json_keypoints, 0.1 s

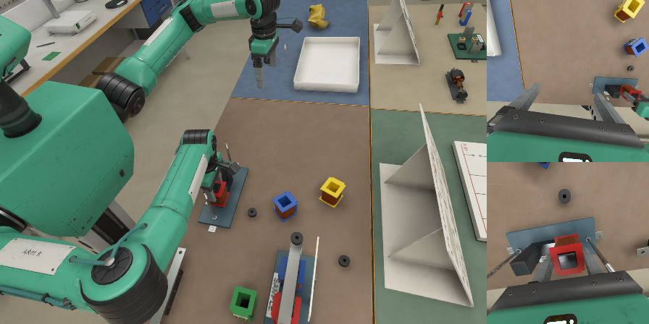R 381 167 895, 0 0 -100, 12 -99 0, 56. L 449 500 1104, 0 0 -100, 0 -100 0, 110. Base. Camera 730 -217 1590, -34 56 -76, 92 38 -13
{"right": {"points": [380.9, 167.3, 1015.5, 376.3, 204.7, 895.4, 385.7, 129.6, 895.5]}, "left": {"points": [449.3, 500.0, 1224.3, 449.1, 434.8, 1104.5, 449.1, 564.8, 1104.2]}, "base": [0.0, 0.0, 0.000]}

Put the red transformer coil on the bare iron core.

{"right": {"points": [380.5, 167.1, 1015.6, 374.9, 211.3, 895.5, 386.0, 122.3, 895.7]}, "left": {"points": [449.7, 499.9, 1224.2, 449.4, 434.7, 1104.3, 449.4, 564.7, 1104.1]}}
